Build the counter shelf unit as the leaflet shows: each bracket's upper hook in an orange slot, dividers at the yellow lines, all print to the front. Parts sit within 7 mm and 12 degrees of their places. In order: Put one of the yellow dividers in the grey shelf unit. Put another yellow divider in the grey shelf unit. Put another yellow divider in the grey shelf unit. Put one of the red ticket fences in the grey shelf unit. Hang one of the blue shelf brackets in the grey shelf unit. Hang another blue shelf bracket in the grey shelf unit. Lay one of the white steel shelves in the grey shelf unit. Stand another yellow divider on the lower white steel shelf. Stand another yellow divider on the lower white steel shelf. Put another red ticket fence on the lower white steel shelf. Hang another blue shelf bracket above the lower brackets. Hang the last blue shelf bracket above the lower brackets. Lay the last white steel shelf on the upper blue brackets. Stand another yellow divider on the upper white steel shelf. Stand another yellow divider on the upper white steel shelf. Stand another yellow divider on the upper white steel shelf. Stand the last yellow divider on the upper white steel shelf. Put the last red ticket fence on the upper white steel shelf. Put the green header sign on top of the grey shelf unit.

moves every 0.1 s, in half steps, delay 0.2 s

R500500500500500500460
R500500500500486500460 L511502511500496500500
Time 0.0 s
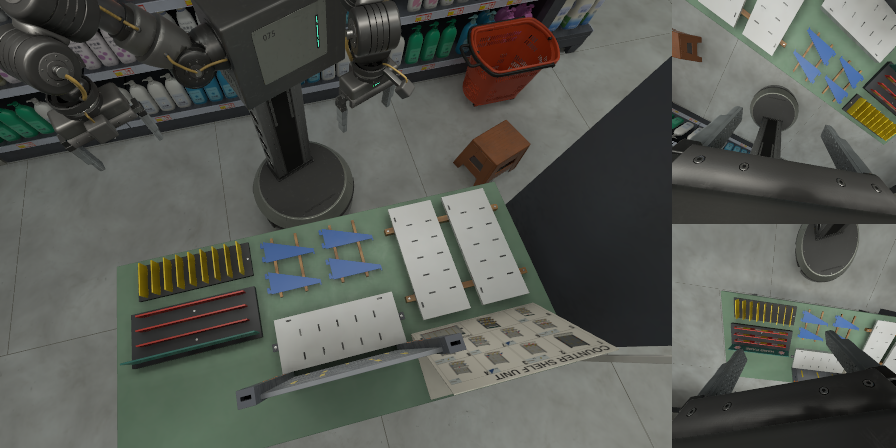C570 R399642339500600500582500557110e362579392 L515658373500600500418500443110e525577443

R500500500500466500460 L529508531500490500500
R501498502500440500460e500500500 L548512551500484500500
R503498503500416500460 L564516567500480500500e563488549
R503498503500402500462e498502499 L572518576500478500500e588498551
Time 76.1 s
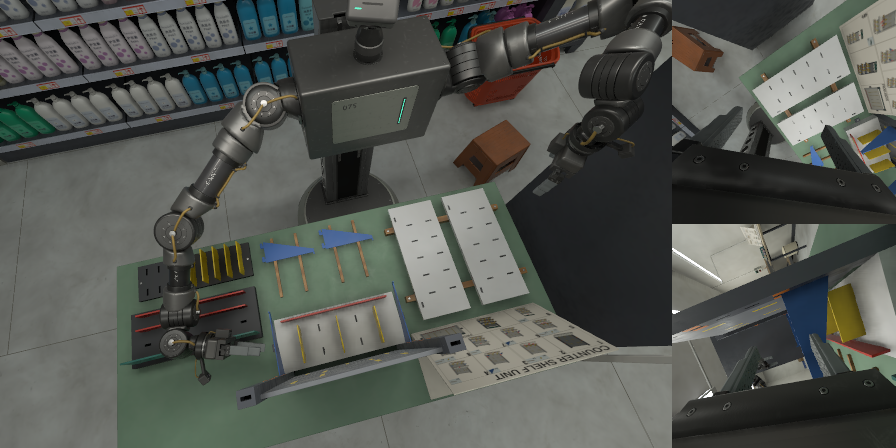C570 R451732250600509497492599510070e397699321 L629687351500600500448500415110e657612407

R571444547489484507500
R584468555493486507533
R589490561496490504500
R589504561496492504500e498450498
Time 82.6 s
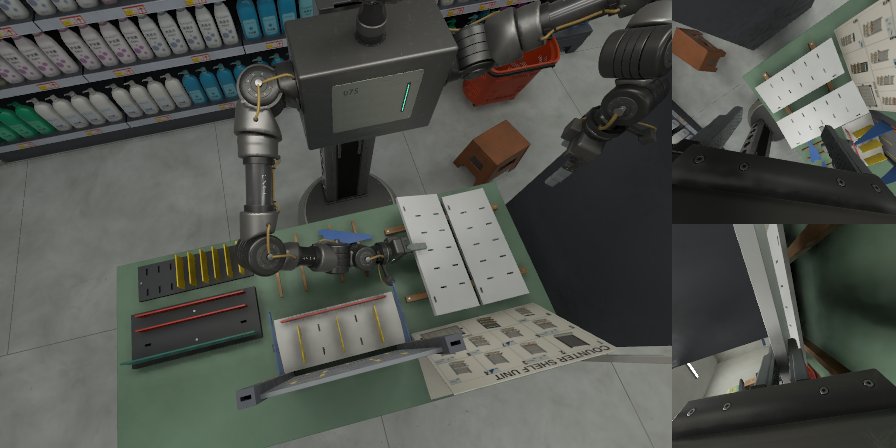C570 R567756326593530520471596492013e451698304 L629675351500600500448500415110e656600407

R466430542493530489500
R461432534495532487500
R458438521495532487500
R454448505495534487500e457554545
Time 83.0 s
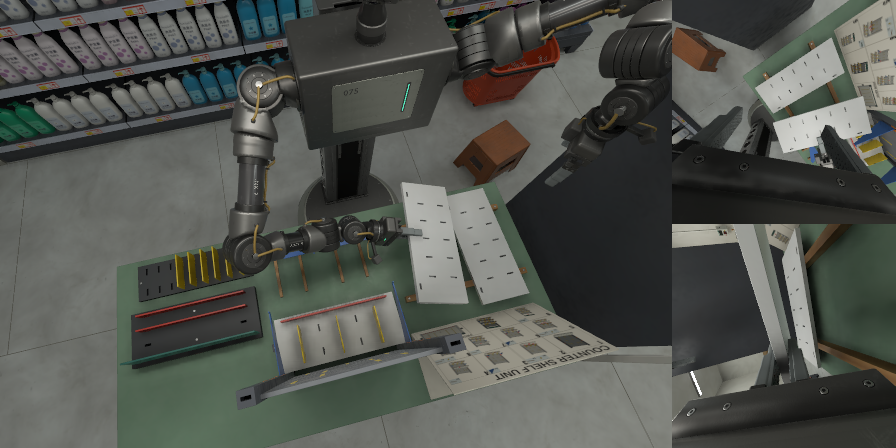C570 R560743334597525496475597493013e440705308 L629675351500600500448500415110e657600407

R451458491495534487500e459558553
R447468477497534486500e456560561
R442472466497536486500
R441478458497536488500
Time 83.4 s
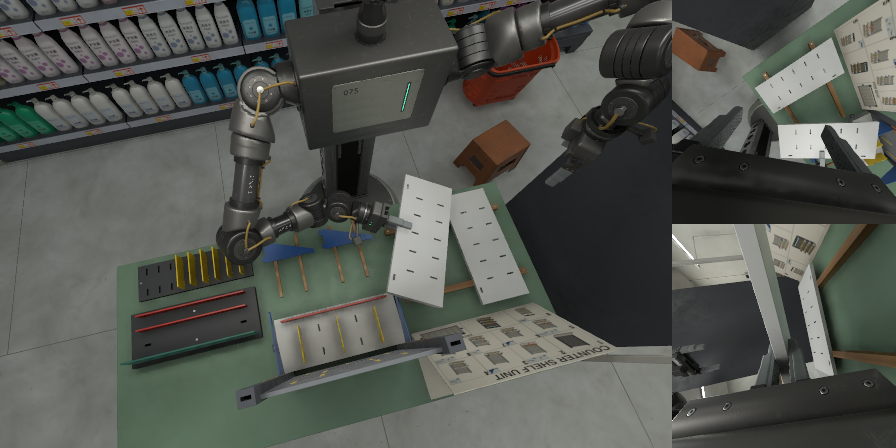C570 R550734332594517470480598495013e431717320 L629675351500600500448500415110e657600407

R438484450497536488500
R438486446497536488500
R438488446497536488500e481530544
R436490444497536488500e483528546
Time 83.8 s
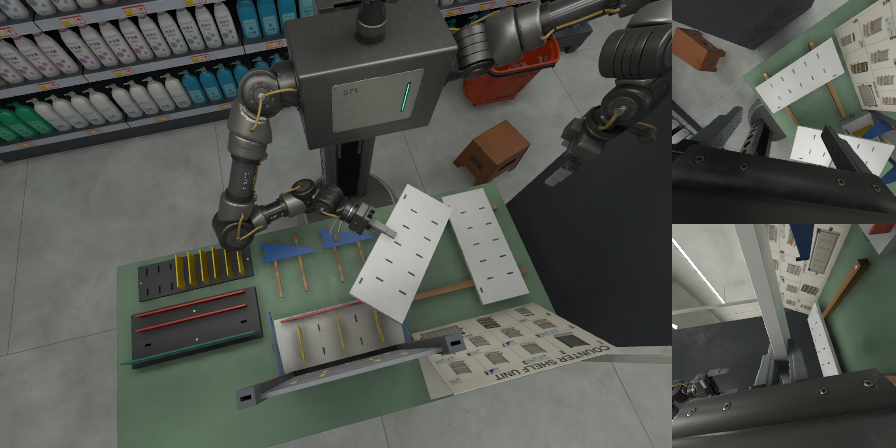C570 R537731322583511446486599498013e424726332 L629675351500600500448500415110e657600407

R436490443495536488500e480532558
R435492441495538490500e481536570
R435492441495538490500e490538574
R435496441497538490500e495534569
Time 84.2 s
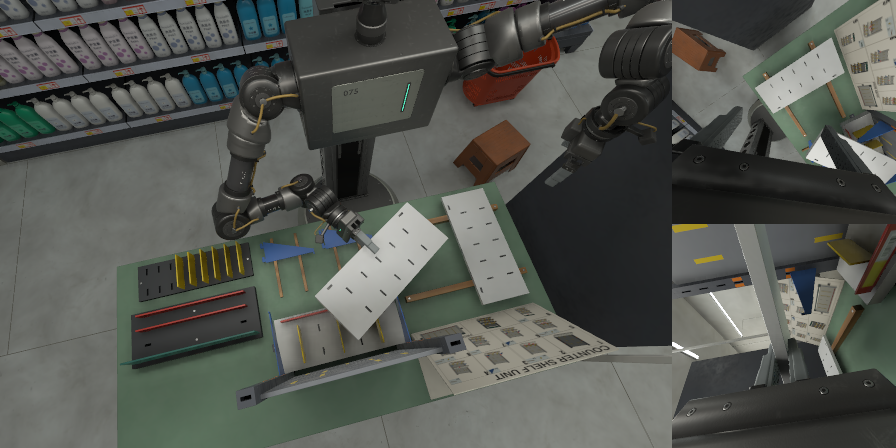C570 R523730310566506425491600500013e420733344 L629675351500600500448500415110e656600407

R435498437495538492500e501530562
R438500432495538492500e511530561
R440504426495536492500e518530556 L500500500
R447512421495532492500e523520526
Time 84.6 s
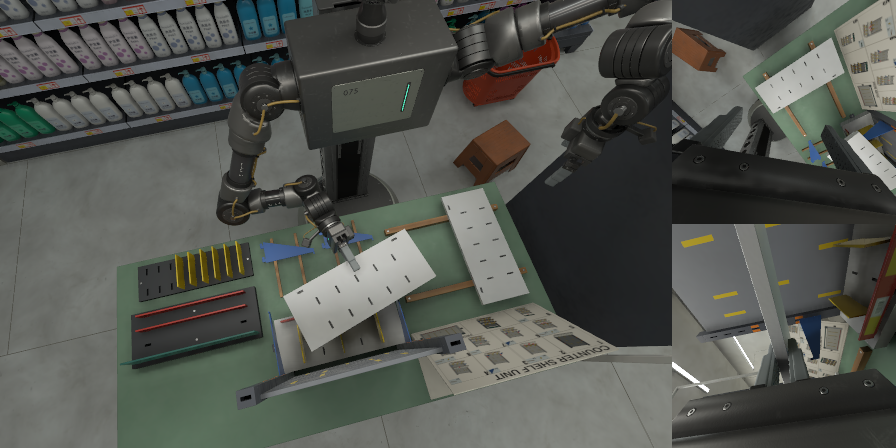C570 R509730296543503410496600502013e420739357 L629675351500600500448500415110e657600407

R457518420495528494500e523508493
R479518432496518496500
R495514452496508498500
R502508478
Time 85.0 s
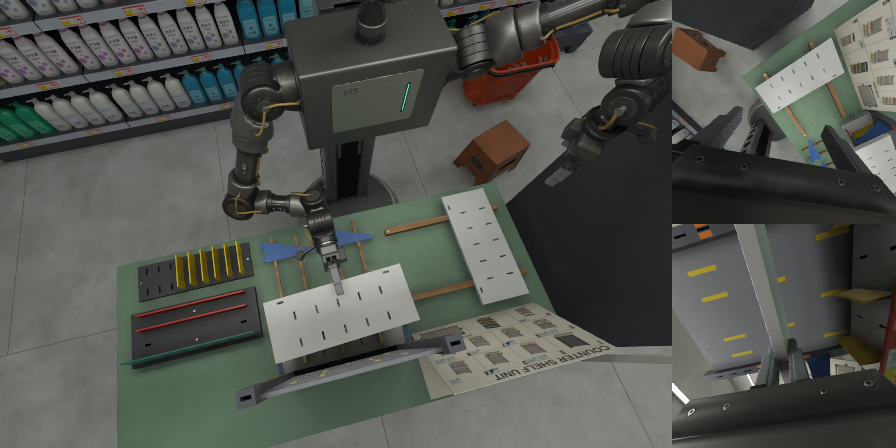C570 R500734280524501403501600502013e425742359 L629675351500600500448500415110e656600407

hold
hold
hold
R502496500496500500500
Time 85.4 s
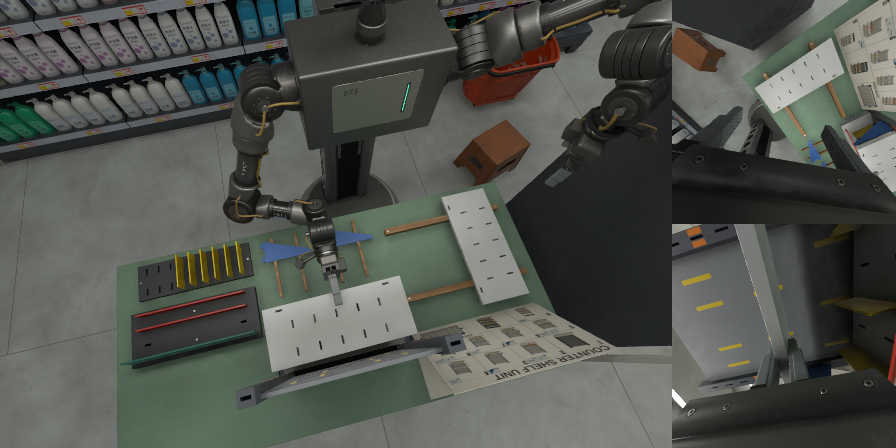C570 R500735278524501403501600501013e425742357 L629675351500600500448500415110e656600407

hold
R502500496496502500500
R502506486494502501500
R504512481
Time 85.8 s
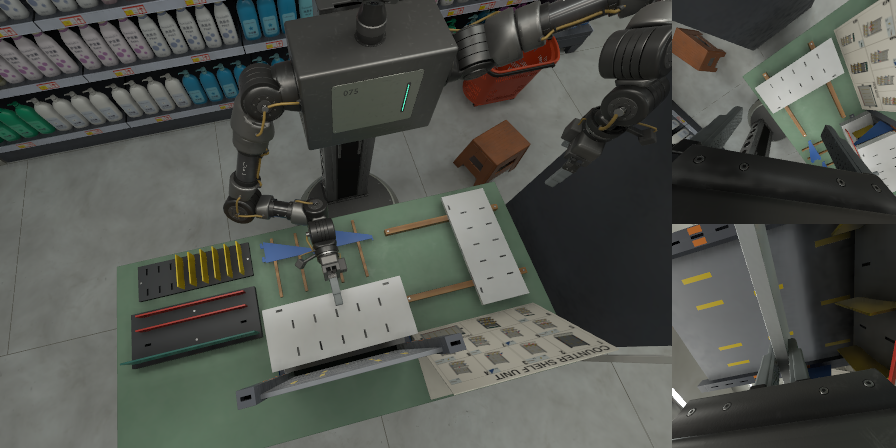C570 R501736277523501403500600501013e426742357 L629675351500600500448500415110e656600407

R503518488
R502520496496500500500
R500518500
R500512502
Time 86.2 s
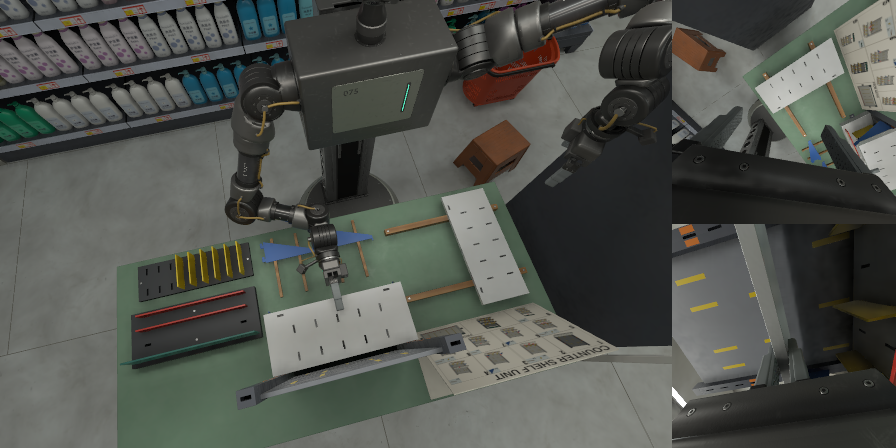C570 R501740274523499403500600499013e427742357 L629675351500600500448500415110e656600407

hold
R500500502498500502500
hold
hold
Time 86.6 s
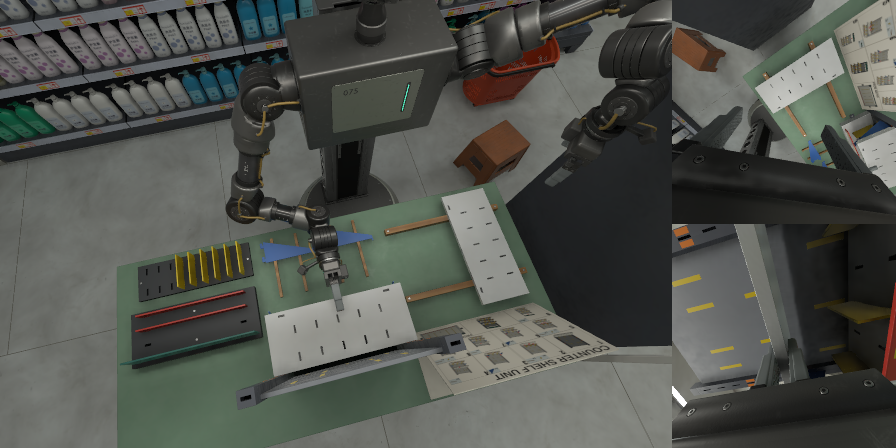C570 R501741274523499403500600499013e427742357 L629675351500600500448500415110e656600407

R498500500500500502523
hold
hold
hold
hold
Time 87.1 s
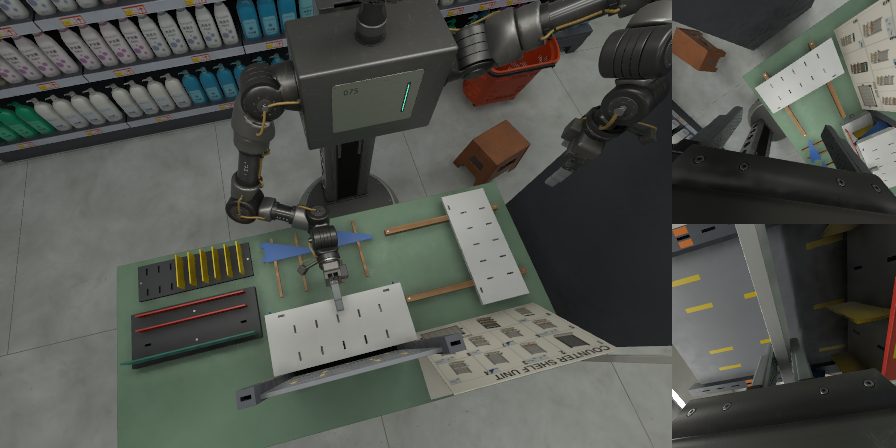C570 R501741274523499403500600499033e427742357 L629675351500600500448500415110e656600407

hold
R498500514
R490498541
R479498569500500502500
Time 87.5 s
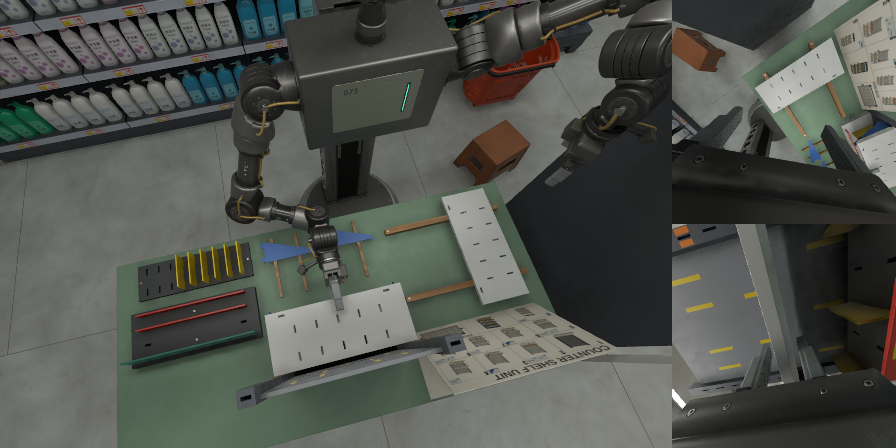C570 R501741275523499403499600499036e427742358 L629675351500600500448500415110e656600407

R469498584501496506500e461506572
R453506583503492512500
R433514573506486521500
R424520558509482527500
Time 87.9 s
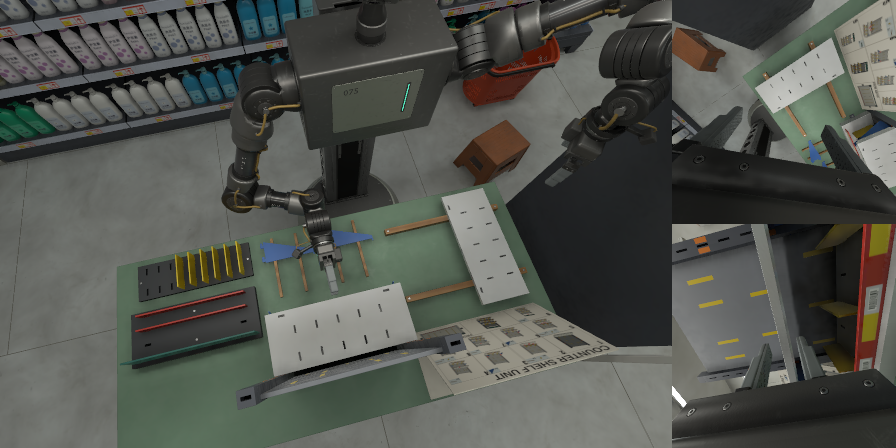C570 R495742291525502403495600501036e418742371 L629675351500600500448500415110e656600407

R420522547509480531500
R422522539509478531500
R425520534509478531500
R423518528511478531500
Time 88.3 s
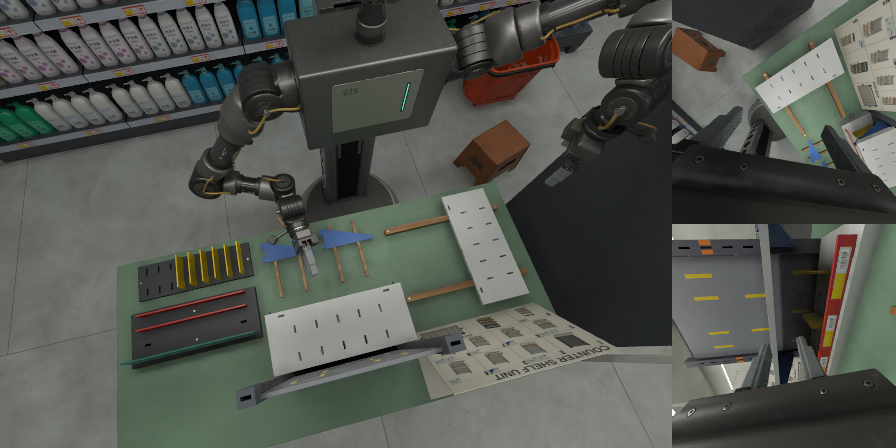C570 R479746302537515408473596505036e393727374 L629675351500600500448500415110e656600407

R424518524511480531500
R422514520511480531500
R421512516511480531500
R421506512511480531490
